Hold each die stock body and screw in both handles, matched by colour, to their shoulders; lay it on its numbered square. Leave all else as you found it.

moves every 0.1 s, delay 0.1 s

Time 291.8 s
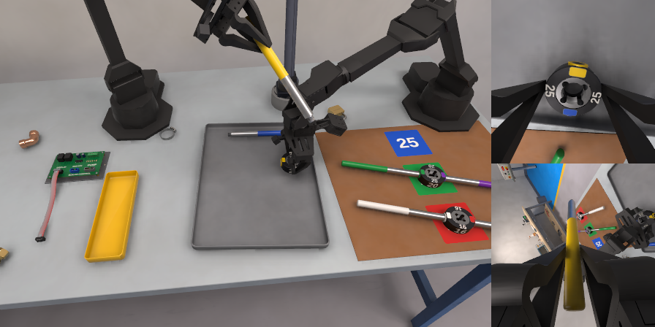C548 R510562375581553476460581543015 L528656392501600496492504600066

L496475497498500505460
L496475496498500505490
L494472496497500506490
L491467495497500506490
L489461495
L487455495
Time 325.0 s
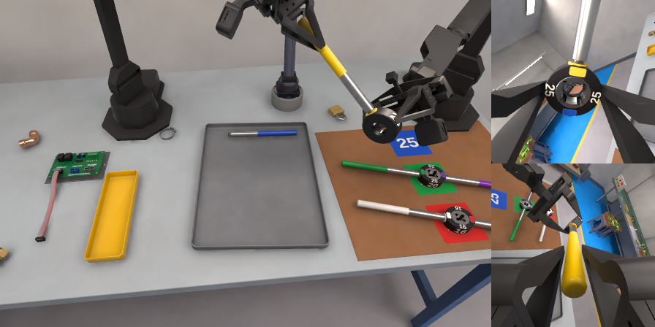C548 R533564377564556448489440421023 L553589355432497427450575543060

R493478505497499496507
R493477504482487508500
R493476503466474521526
R493475502453464532500
R493475502448460536500
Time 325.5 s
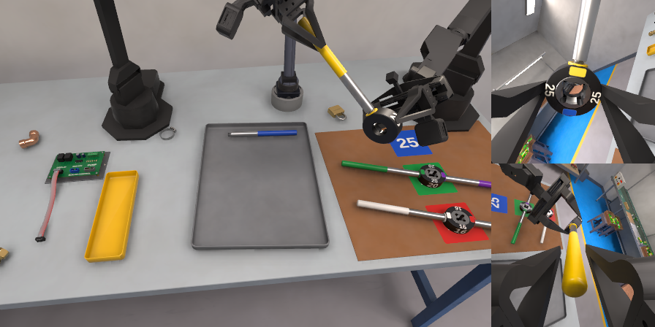C548 R533563377564556448497434425035 L553589355432497427450575543060

R494475502446459537500
R494474503446458537500
R495475504446458537500
R495476505447459537500
R495476506448459537500
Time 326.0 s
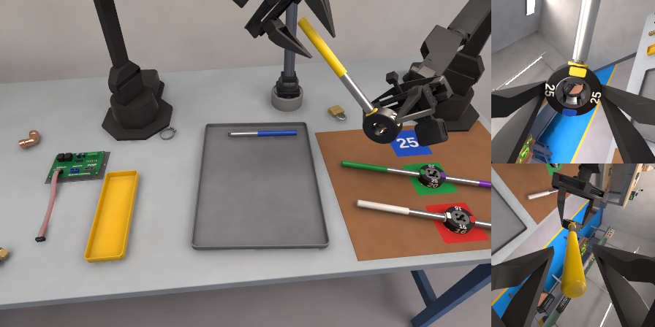C548 R533562377565554447565424503048 L553589355432497427450575543060

R495477506448459537500
R495477507448459537500
R495477506448459536500
R494477507448459536500
R494478507448459536500
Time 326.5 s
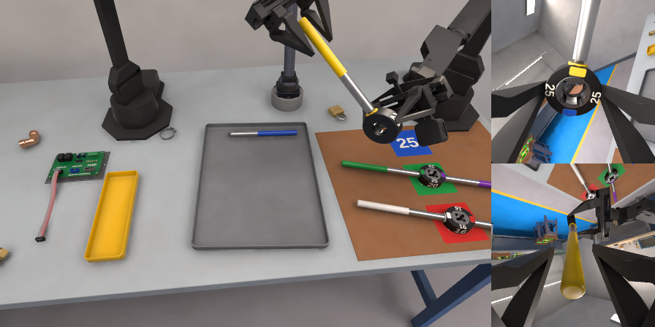C548 R534562377566554448564496577048 L553589355432497427450575543060

R493479506448459536500
R493480506448460536500
R492480506448459536500
R492481506448459537500
R491481506448459537500
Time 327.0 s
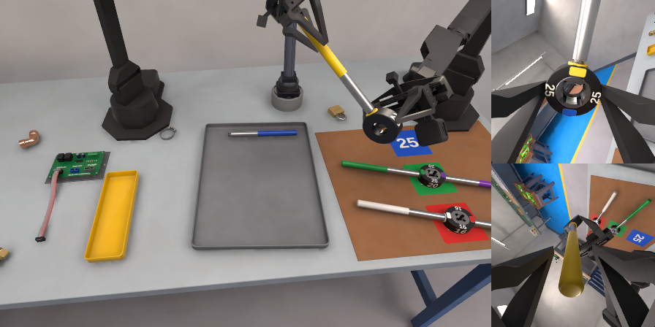C548 R534562378567554449494572569048 L553589355432497427450575543060

R491482505448460537500
R490481505448459538500
R490481504447459538500
R490481503447459539500
R490480503449461536500
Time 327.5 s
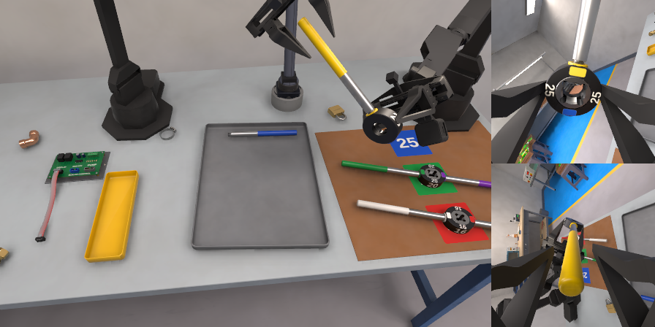C548 R534563379566556450431571487048 L553589355432497427450575543060

R491479503463472525500
R492479504478484512500
hold
hold
R492479504481486510485
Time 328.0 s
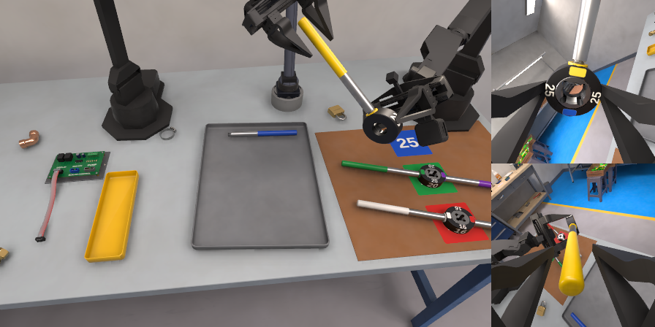C548 R533564378565556449427527437048 L553589355432497427450575543060

R492479503468475521500
R492479503468475521500
hold
hold
hold
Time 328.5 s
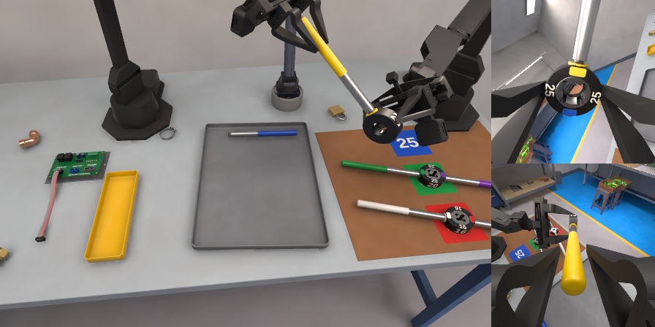C548 R533564378565557449443491418033 L553589355432497427450575543060

hold
hold
R493479504497500496467
hold
R493479504
hold
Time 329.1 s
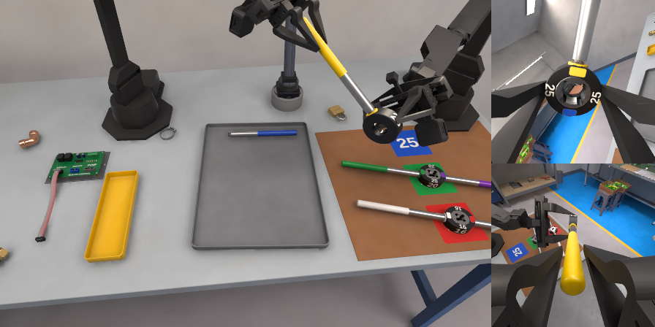C548 R533563378564556448444489418021 L553589355432497427450575543060

hold
hold
R494480505507506489500
R496482505522519476500
R497482506537530464500
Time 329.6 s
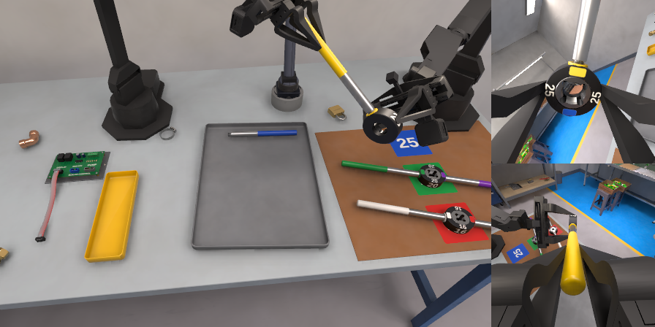C548 R533563378564556448441494420015 L553589355432497427450575543060

R498482506546537458500
R498481506548539456500
R498481506549540455500
R498480505548541455500
R497479504547540455500
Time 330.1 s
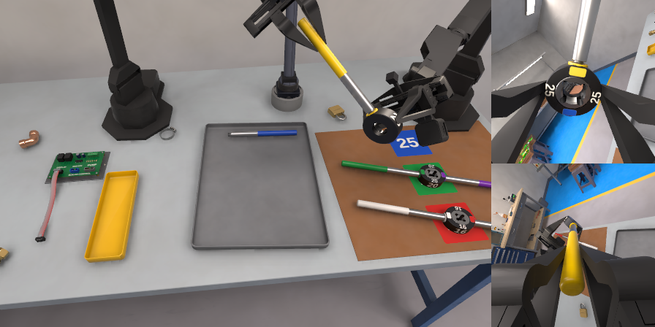C548 R533563378566556450428567480015 L553589355432497427450575543060

R497479503547540456500
R497478502546539456500
R496479502546539456500
R496478501546539456500
R495479501546540456500
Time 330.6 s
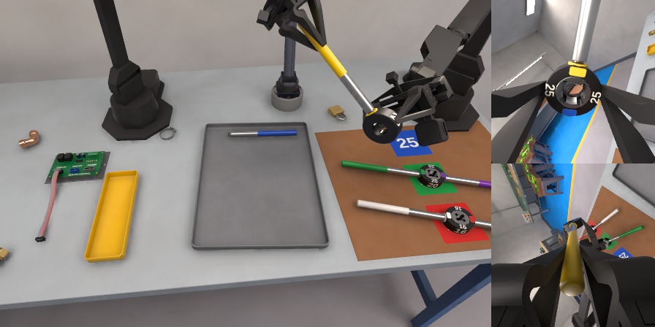C548 R534562378567554449486576563015 L553589355432497427450575543060

R495479501546539456500
R494480501546540456500
R493481501546539457500
R493482501546540457500
R492482501546540457500
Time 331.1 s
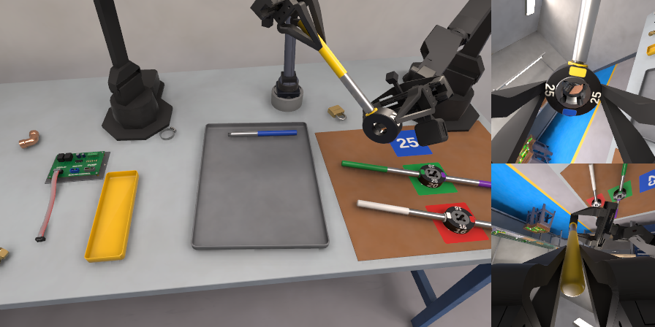C548 R534562377566553448557509582015 L553589355432497427450575543060

R492483501547540456500
R492483502546540456500
R492484502547540456500
R492484503547540457500
R493485504547540457500
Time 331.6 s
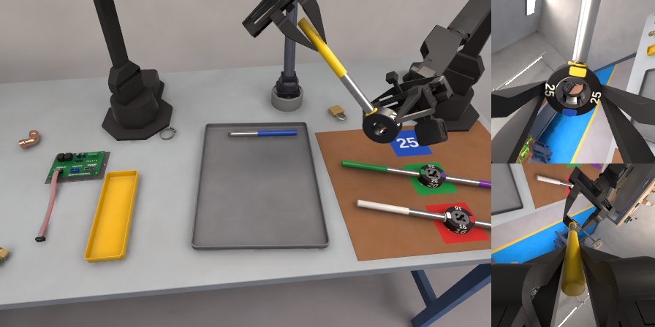C548 R533562377565554446571432518015 L553589355432497427450575543060

R493485505548540456500
R494484505548540456500
R495484506548540456500
R495484506548541456500
R496484506548541455500
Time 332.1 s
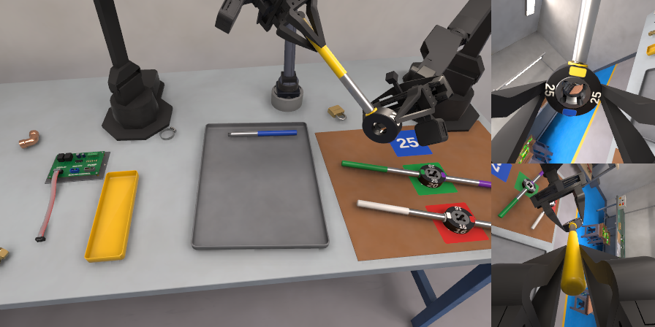C548 R532563377564556447512425435015 L553589355432497427450575543060

R496483506540534462510
R496483505525521475504
hold
R495482504502503493500
R495481502491494502506
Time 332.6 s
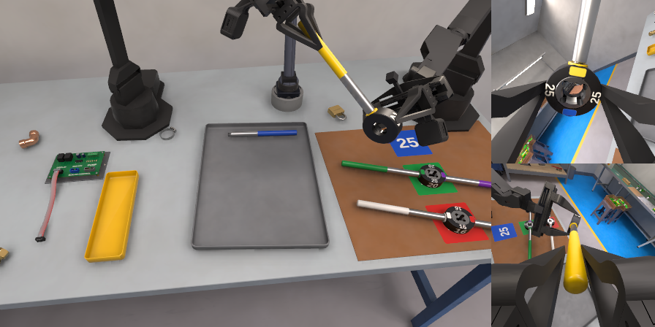C548 R533564378564557449464464414020 L553589355432497427450575543060

R495480501474481515500
R495479500459469527528
R495478500450462534500
R496479500448460537500
R496479501448459538500
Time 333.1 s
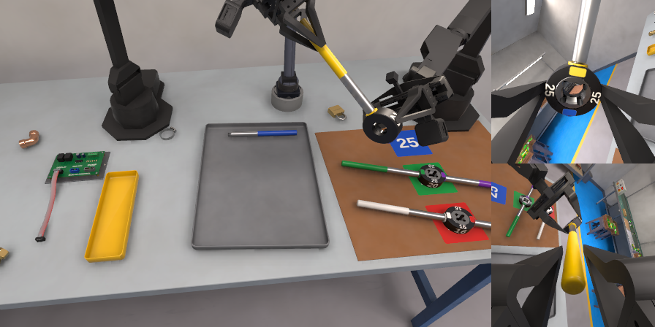C548 R532563377564556447508427432030 L553589355432497427450575543060

R496480502448459538500
R497479503449459537500
R498479504449459536500
R498479504450459536500
R498480505450460536500
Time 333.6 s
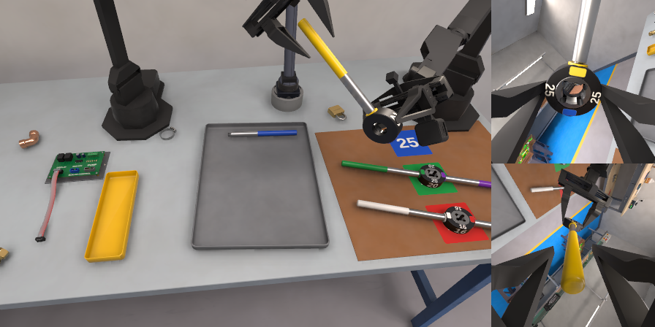C548 R533562377565554447570430514048 L553589355432497427450575543060

R498480505449460536500
R498480504449460536500
R498481505449459536500
R497482506450460536500
R497483506450460536500
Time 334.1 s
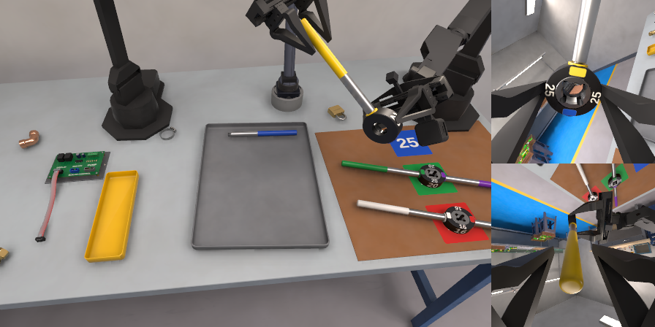C548 R534562377566553448559505580048 L553589355432497427450575543060

R496484505450460536500
R496484506450460537500
R495485506450460537500
R494485505450460537500
R494485505450459537500
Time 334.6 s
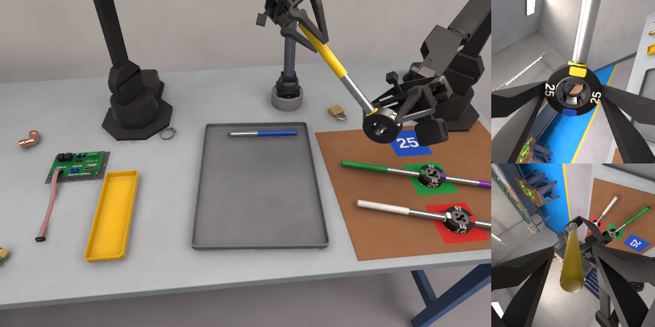C548 R534562378567554449489575565048 L553589355432497427450575543060

R494485505449459537500
R494485504449459538500
R493485502448459538500
R492485502448459538500
R492484501448459538500
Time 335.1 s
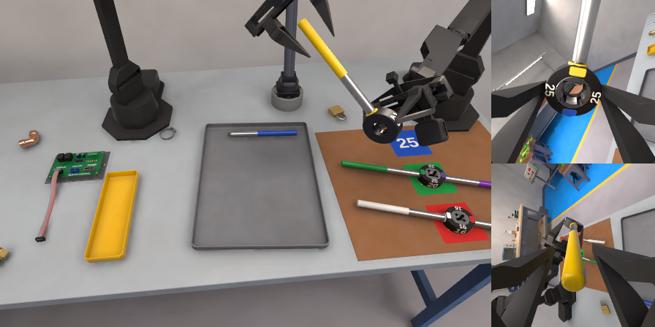C548 R534563379566556450429568482048 L553589355432497427450575543060

R492485501449460538486
R492485500449460538500
R492484500457466532500
R493484501472478519500
hold
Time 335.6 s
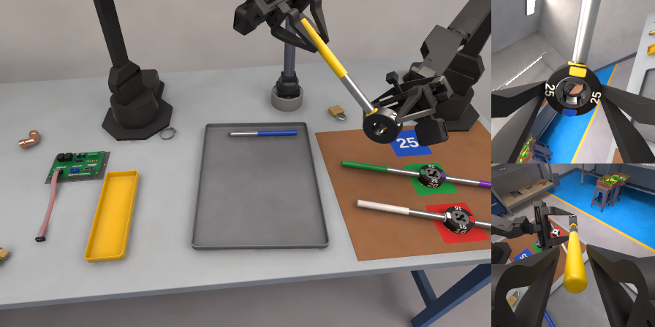C548 R533563378565557449441495419034 L553589355432497427450575543060

R494483501494497500500
hold
hold
hold
R495483502498500497467
hold
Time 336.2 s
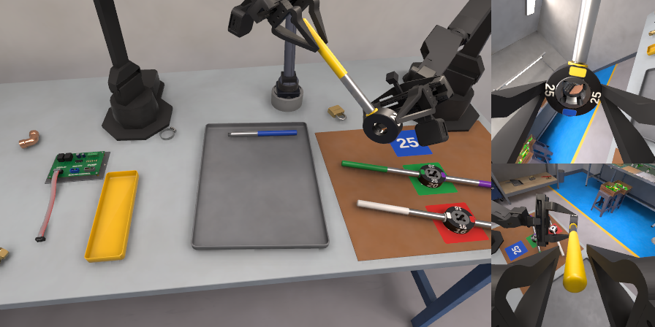C548 R533563378565557449446487417034 L553589355432497427450575543060

hold
hold
R495483502
hold
R495483503506507490500
R497484504522519477500
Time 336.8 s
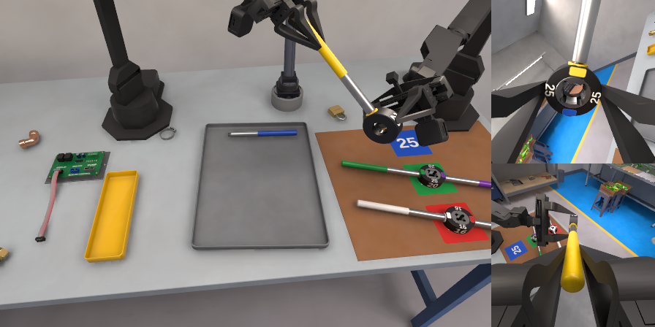C548 R533563378564557449446487417016 L553589355432497427450575543060

R498484505537531465500
R498483505545538458500
R498483505548540456500
R498483504548540456500
R498482504548541456500
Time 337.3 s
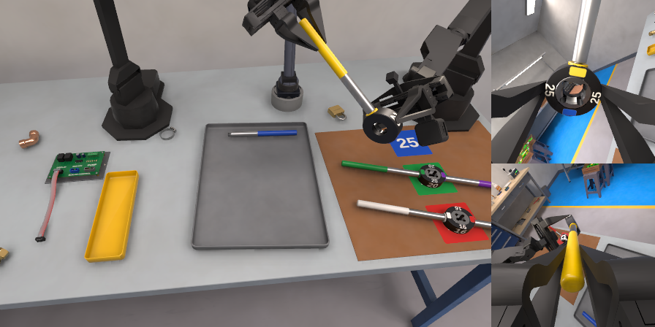C548 R533563378565556450424545453016 L553589355432497427450575543060

R497482503548541456500
R497482502547541456500
R497481501547540456500
R497482501547540456500
R496482501547540456500
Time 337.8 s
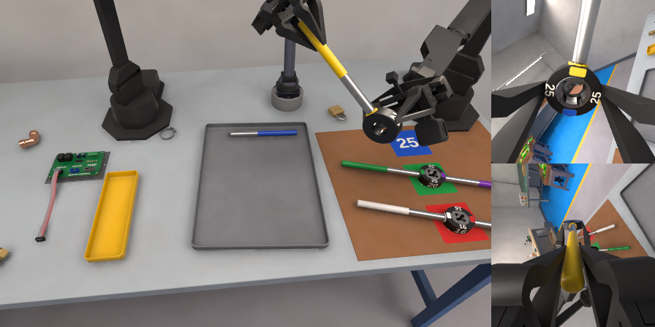C548 R534563378566555450461583540016 L553589355432497427450575543060

R496482501547540456500
R495482501546540457500
R494483501547540457500
R494484501547540457500
R493485501547540457500
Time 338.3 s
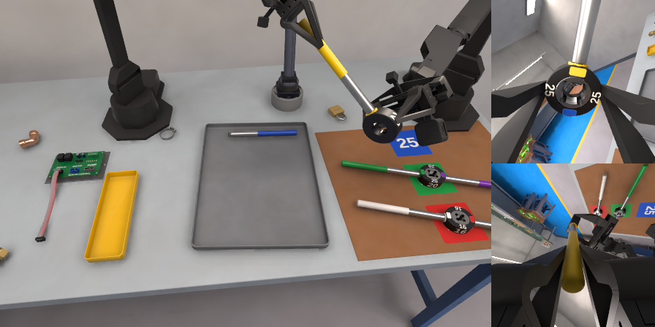C548 R534562378567554448538535586016 L553589355432496427450575543060

R493485501547541457500
R493485501547541457500
R493486502547540457500
R493486502547540458500
R493486503547540457500
